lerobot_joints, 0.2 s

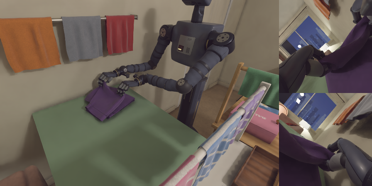R joints 1 22 1 95 40 -15 -20, 616 -324 897, 70 3 -71, 71 10 70, 2, tips 6 44 121, 20 58 125, 4 63 128, -13 53 122, -28 54 109. L joints 47 -4 -92 76 -32 -81 92, 562 -138 897, 67 3 -74, -74 10 -67, 0, tips 25 -45 122, 24 -62 127, 5 -57 124, -12 -53 122, -27 -55 109. Torso joints 754. Base. Camera 975 632 1441, -51 -68 -53, -81 59 3
{"right_j1.pos": 1.3, "right_j2.pos": 22.4, "right_j3.pos": 1.2, "right_j4.pos": 94.5, "right_j5.pos": 39.6, "right_j6.pos": -15.3, "right_j7.pos": -20.1, "right_grip.pos": 2, "right_thumb_x.pos": 6.1, "right_thumb_y.pos": 43.6, "right_thumb_z.pos": 121.2, "right_index_x.pos": 20.5, "right_index_y.pos": 57.8, "right_index_z.pos": 125.1, "right_middle_x.pos": 3.5, "right_middle_y.pos": 63.1, "right_middle_z.pos": 127.8, "right_ring_x.pos": -13.1, "right_ring_y.pos": 53.4, "right_ring_z.pos": 122.3, "right_little_x.pos": -27.9, "right_little_y.pos": 54.0, "right_little_z.pos": 109.1, "left_j1.pos": 47.2, "left_j2.pos": -3.8, "left_j3.pos": -92.5, "left_j4.pos": 76.3, "left_j5.pos": -32.3, "left_j6.pos": -81.0, "left_j7.pos": 91.8, "left_grip.pos": 0, "left_thumb_x.pos": 24.9, "left_thumb_y.pos": -45.5, "left_thumb_z.pos": 121.6, "left_index_x.pos": 24.1, "left_index_y.pos": -62.1, "left_index_z.pos": 126.8, "left_middle_x.pos": 4.7, "left_middle_y.pos": -57.3, "left_middle_z.pos": 124.0, "left_ring_x.pos": -12.3, "left_ring_y.pos": -53.2, "left_ring_z.pos": 122.0, "left_little_x.pos": -27.4, "left_little_y.pos": -55.0, "left_little_z.pos": 109.3, "t1.pos": 754.5, "forward.pos": 0.0, "left.pos": 0.0, "turn_left.pos": 0.0}

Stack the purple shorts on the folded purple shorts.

{"right_j1.pos": 0.1, "right_j2.pos": 22.6, "right_j3.pos": 1.5, "right_j4.pos": 95.0, "right_j5.pos": 40.0, "right_j6.pos": -14.2, "right_j7.pos": -20.1, "right_grip.pos": 0, "right_thumb_x.pos": 19.2, "right_thumb_y.pos": 73.5, "right_thumb_z.pos": 105.5, "right_index_x.pos": 20.0, "right_index_y.pos": 38.5, "right_index_z.pos": 116.5, "right_middle_x.pos": 5.0, "right_middle_y.pos": 47.1, "right_middle_z.pos": 120.1, "right_ring_x.pos": -12.7, "right_ring_y.pos": 52.4, "right_ring_z.pos": 121.4, "right_little_x.pos": -27.8, "right_little_y.pos": 54.0, "right_little_z.pos": 109.1, "left_j1.pos": 46.5, "left_j2.pos": -4.1, "left_j3.pos": -92.9, "left_j4.pos": 76.6, "left_j5.pos": -33.2, "left_j6.pos": -81.8, "left_j7.pos": 91.8, "left_grip.pos": 0, "left_thumb_x.pos": 20.3, "left_thumb_y.pos": -72.3, "left_thumb_z.pos": 106.1, "left_index_x.pos": 19.4, "left_index_y.pos": -36.0, "left_index_z.pos": 115.7, "left_middle_x.pos": 4.6, "left_middle_y.pos": -51.1, "left_middle_z.pos": 120.9, "left_ring_x.pos": -12.3, "left_ring_y.pos": -53.8, "left_ring_z.pos": 121.9, "left_little_x.pos": -27.3, "left_little_y.pos": -54.9, "left_little_z.pos": 109.3, "t1.pos": 753.5, "forward.pos": 0.0, "left.pos": 0.0, "turn_left.pos": 0.0}
